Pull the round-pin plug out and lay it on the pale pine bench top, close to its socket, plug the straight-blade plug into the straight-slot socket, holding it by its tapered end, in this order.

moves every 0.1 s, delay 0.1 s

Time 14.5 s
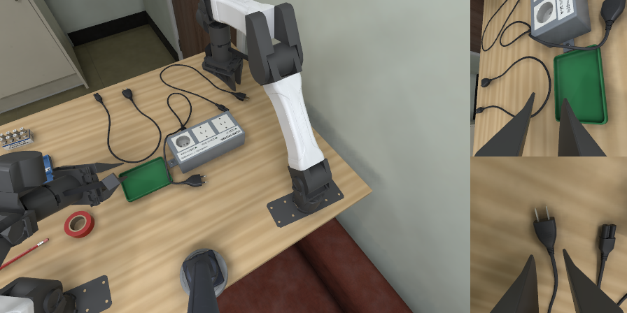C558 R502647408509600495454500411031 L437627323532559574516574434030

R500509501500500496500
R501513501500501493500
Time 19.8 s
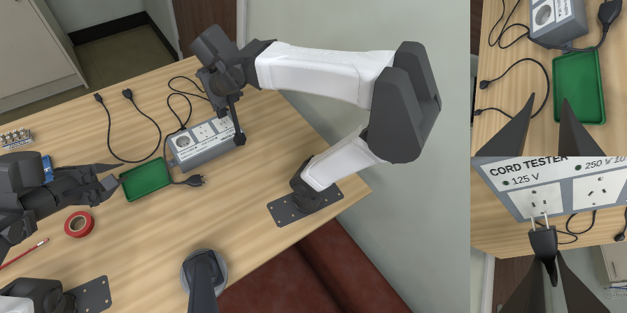C558 R489630373474577559412507453018 L437627323533559573515573434030

R495498509510502506500
R495499511514502507500
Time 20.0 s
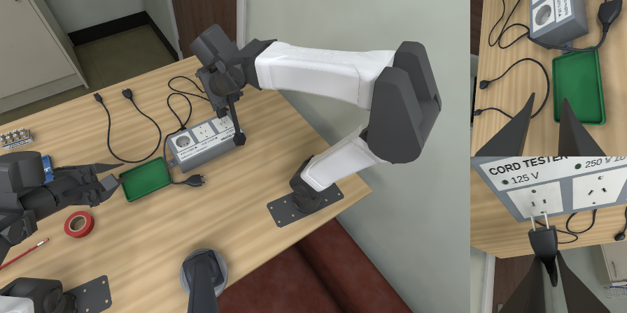C558 R489630373474576560412507453018 L437627323533559573515573434030

R496500511516501507500
R497501509
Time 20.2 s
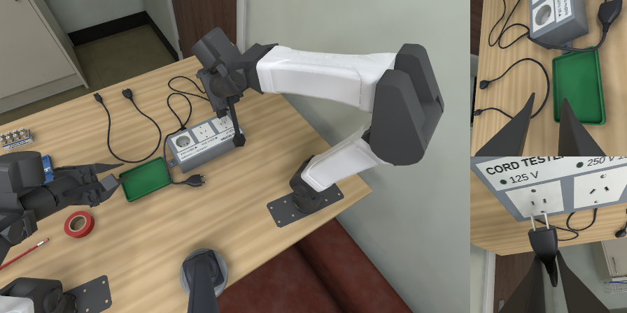C558 R489631374473574562412507454018 L437627323533559573515573434030

R498502506511500504500
R498501504507500502500
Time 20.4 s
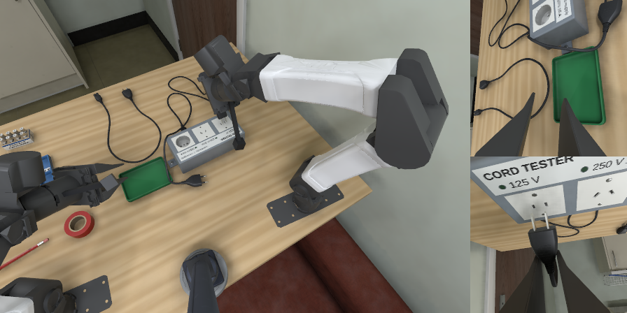C558 R489633374472569567411507454018 L437627323533559573515573434030

R498500502
hold
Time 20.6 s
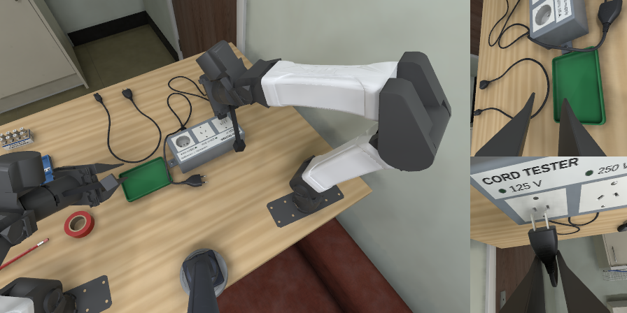C558 R489633375471567568411508455018 L437627323533559573515573434030

hold
hold
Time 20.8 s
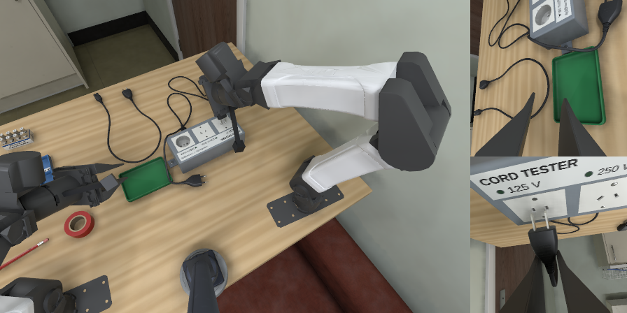C558 R489633375471567569411508455018 L437627323533559573515573434030

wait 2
R500499502503500501500
hold
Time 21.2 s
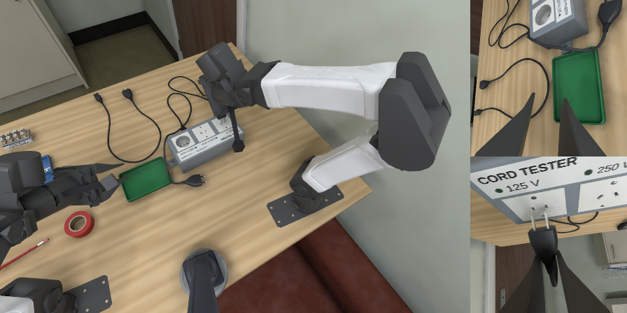C558 R489633375471566569411508455018 L437627323533559573515573434030

R500500503504500501500
R500500502
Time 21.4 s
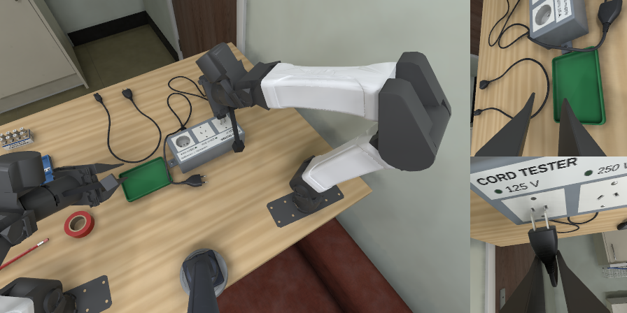C558 R489634375471566569411508455018 L437627323533559573515573434030

R500500502
hold
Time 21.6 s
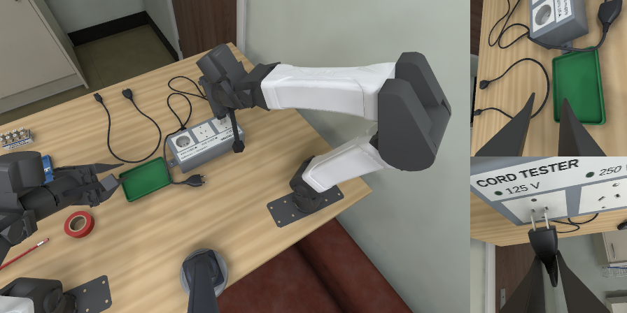C558 R489634375471566570411508455018 L437627323533559573515573434030

hold
hold
hold
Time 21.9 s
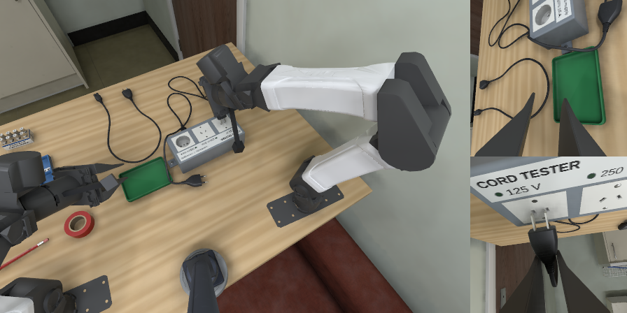C558 R489634375471565570411508455018 L437627323533559573515573434030

hold
hold
R499499501
R499499500502499501500
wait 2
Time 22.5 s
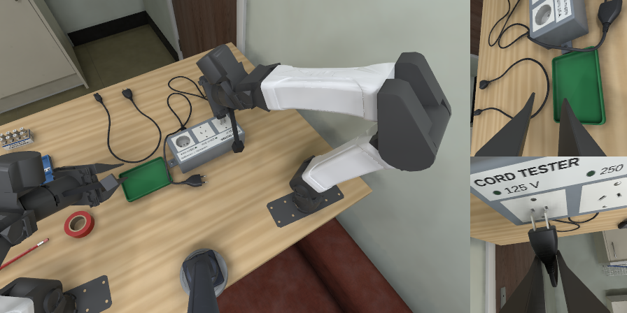C558 R488634376470565570411508455018 L437627323533559573515573434030

hold
R499499501502499501500
R499499501503500502500
R498500501
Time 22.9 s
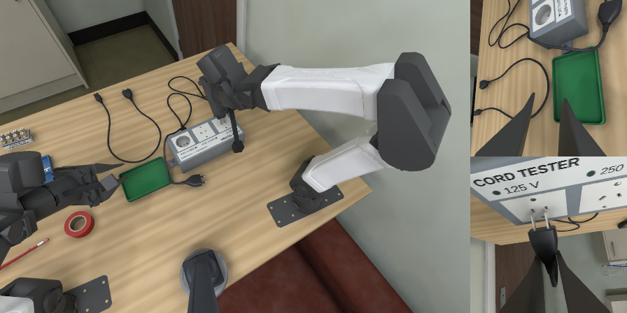C558 R488634376470565570411508455018 L437627323533559573515573434030

R499501500
R499501500502499501500
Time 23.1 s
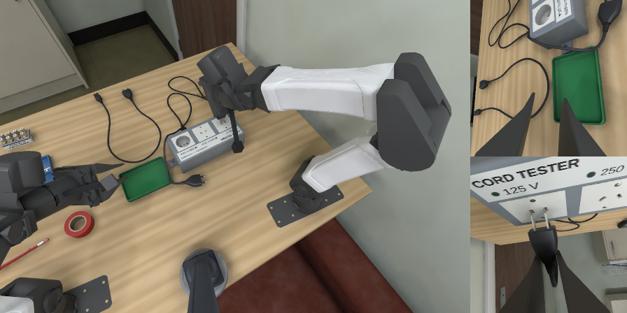C558 R488634376470564570411508455018 L437627323533559573515573434030

R499501499
hold
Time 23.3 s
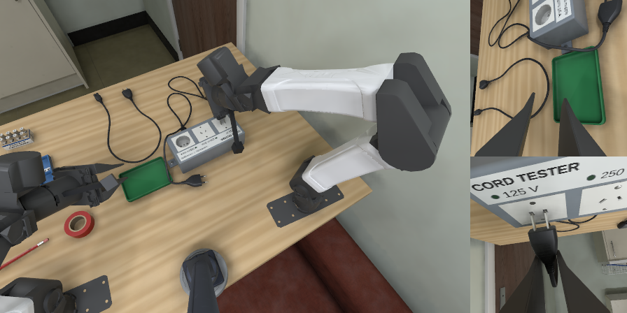C558 R488635376470564570411508455018 L437627323533559573515573434030

R500500499
hold
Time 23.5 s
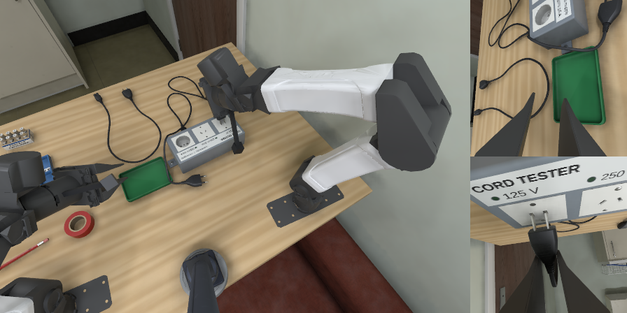C558 R488635376470564570411508455018 L437627323533559573515573434030

hold
R500499500
R500500500
hold
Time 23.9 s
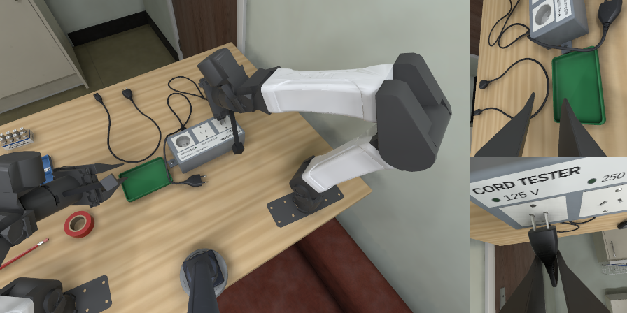C558 R488635375470564570411508455018 L437627323533559573515573434030

hold
hold
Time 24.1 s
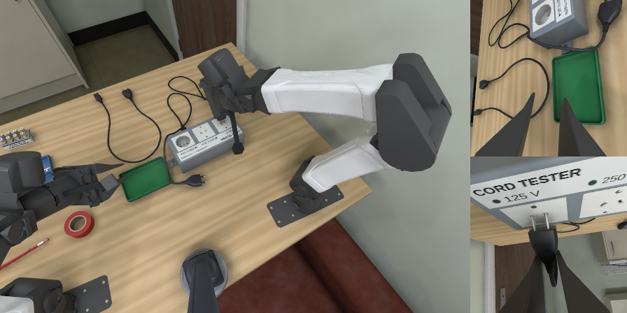C558 R488635375470564571411508455018 L437627323533559573515573434030

R509514490496499495500
R518526481491499490500
R522528476489499489500
R525528473488499488500
R526527471
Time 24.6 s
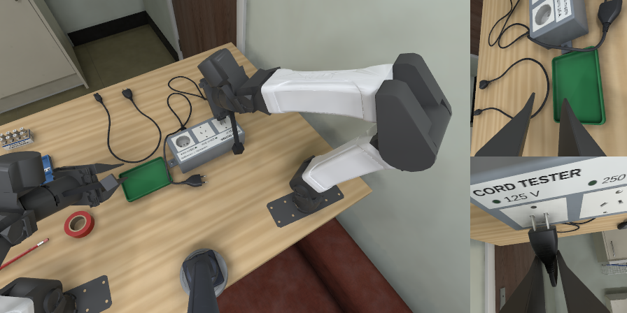C558 R488636375470564570411508455018 L437627323533559573515573434030

R527525470
R527526471489500488500
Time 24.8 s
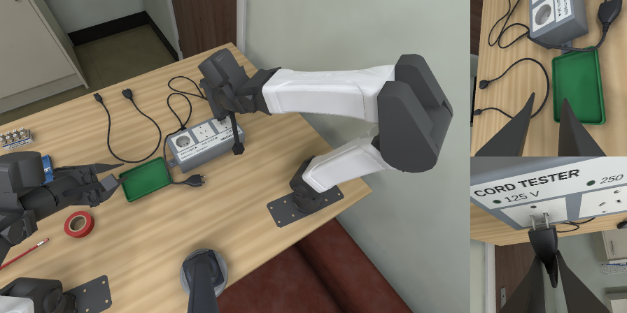C558 R489635375470564570411507455018 L437627323533559573515573434030

R527526471
R527526472490500488500
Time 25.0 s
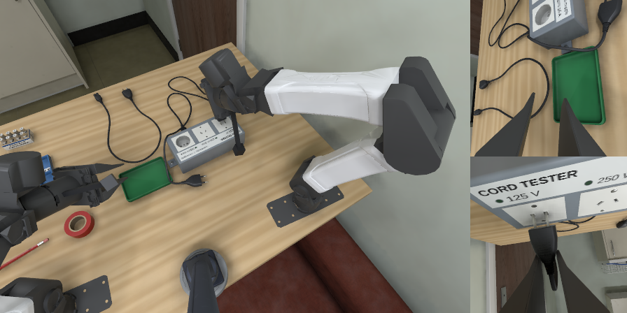C558 R489635374470564570411507455018 L437627323533559573515573434030

R526527472
R526529473490499488500
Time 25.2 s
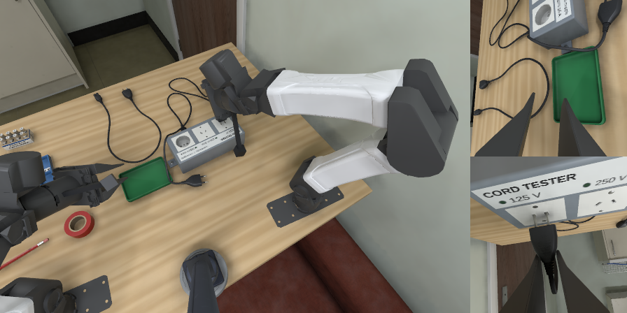C558 R490634373470564570411507455018 L437627323533559573515573434030

R526532473489498487500
R527538472487498485500
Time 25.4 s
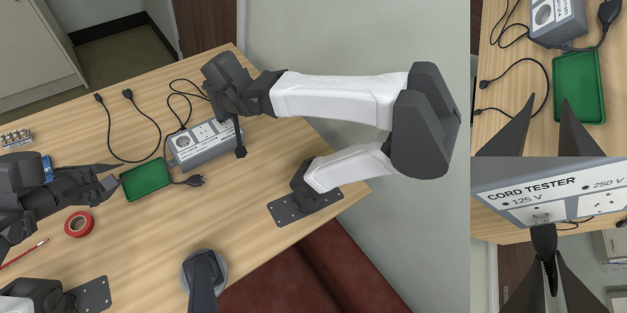C558 R491634372470564571411507456018 L437627323533559573515573434030

R529544470484497483500
R531547469483497482500
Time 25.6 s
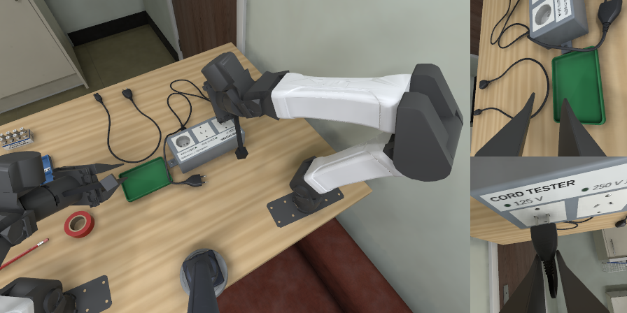C558 R491634371470564571411507455018 L437627323533559573515573434030

R532548467482497481500
hold
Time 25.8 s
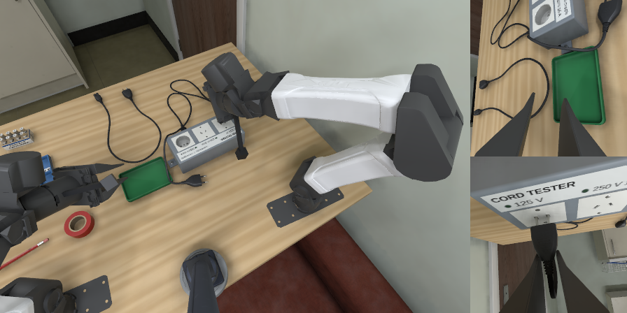C558 R491634371470564570411507455018 L437627323533559573515573434030

R531543469
hold
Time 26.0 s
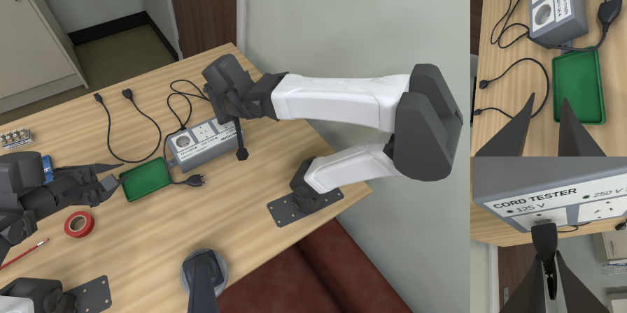C558 R491635371470565570411507455018 L437627323533559573515573434030

R531542470
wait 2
R540547458471498475506
R548551446458498469500
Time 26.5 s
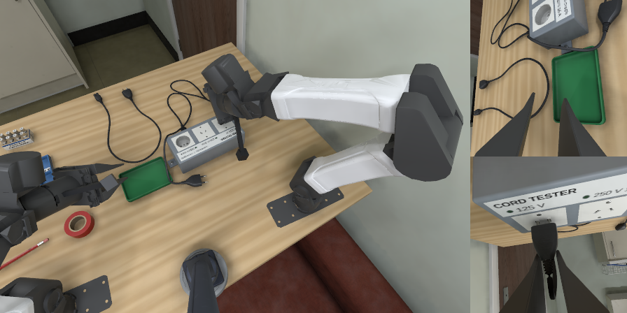C558 R491635370471565570411508455017 L437627323533559573515573434030

R551550441448498463500
R552546436441498461500
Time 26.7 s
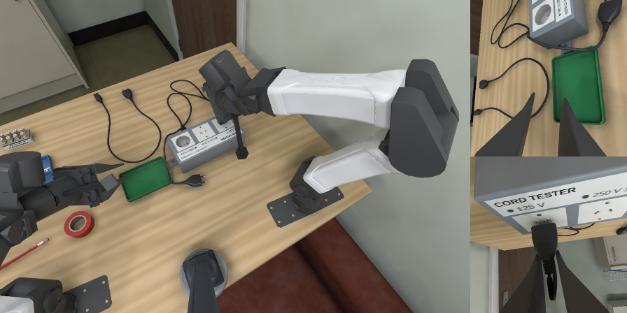C558 R492636371474571566411509455017 L437627323533559573515573434030

R551543436439499461500
R549541437439499461500
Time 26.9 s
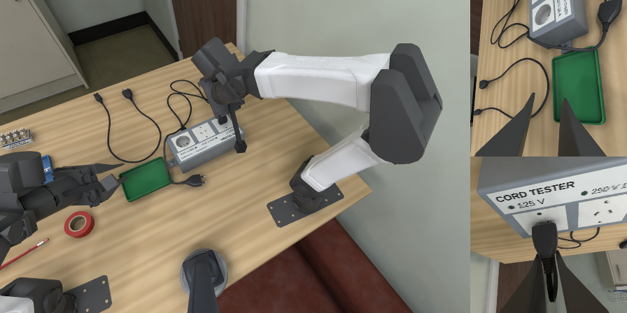C558 R491636371480580556411509454016 L437627323533559573515573434030

R545542441442499464506
R540540447448499467500
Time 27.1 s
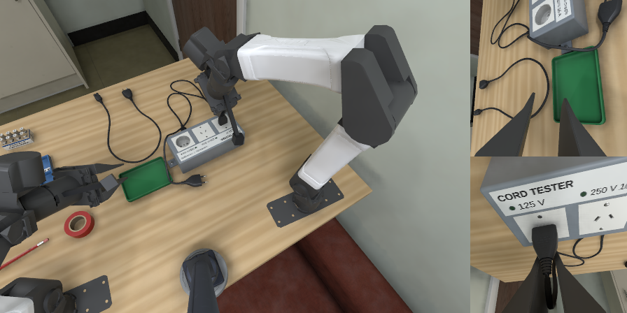C558 R491639372489591540412510453011 L437627323533559573515573434030

R538538449455500472506
R500500500500500500500 L500500500500500500500
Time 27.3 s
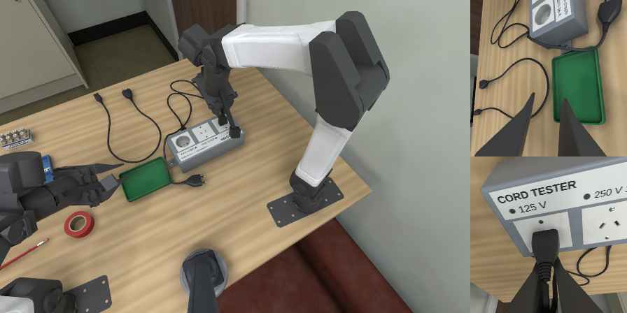C558 R491641372495596529413510452007 L437627323533559573515573434030

R500495500506500503497
hold
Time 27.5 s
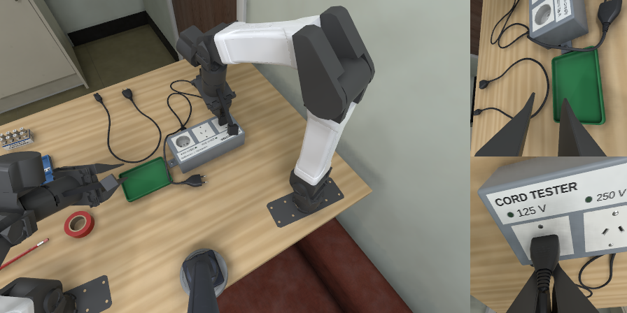C558 R490642373494595530413510452000 L437627323533559573515573434030

R502491496
hold
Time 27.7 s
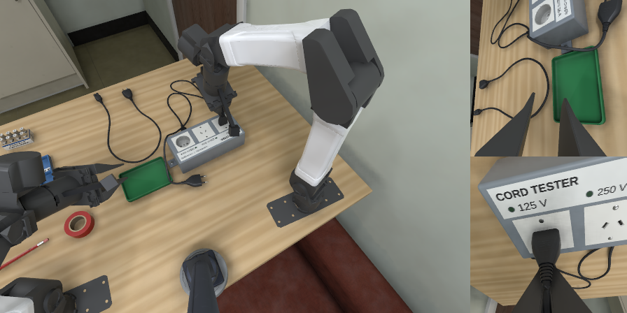C558 R490640373492594534412509453000 L437627323533559573515573434030

hold
hold
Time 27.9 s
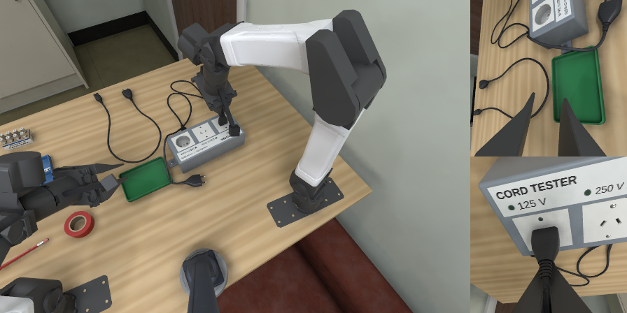C558 R490640373492594534412510453000 L437627323533559573515573434030

R504500495499500499534
hold
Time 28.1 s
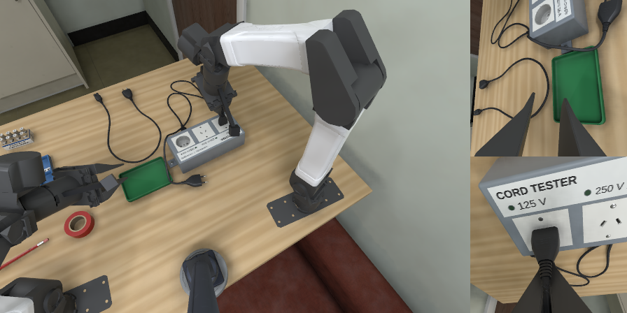C558 R490640373492594534412510453014 L437627323533559573515573434030

hold
hold
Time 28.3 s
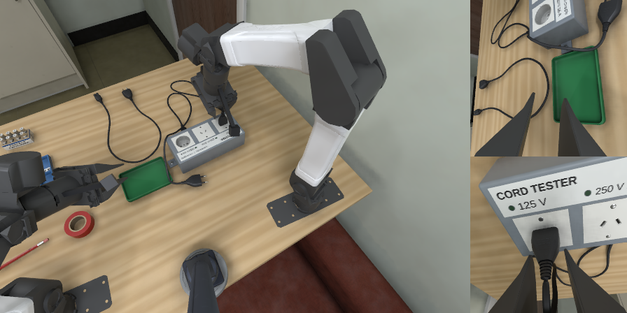C558 R490640373492594534413510453034 L437627323533559573515573434030

hold
R503497494499500500500
R503492493498500502500
R503488491497499503500
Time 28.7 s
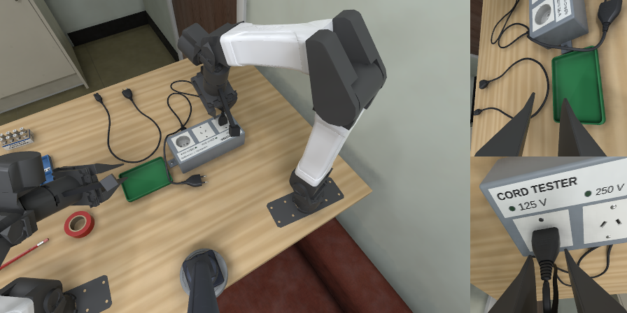C558 R490640373492594534413510453034 L437627323533559573515573434030

R504485489496497504500
R504484489496497505500
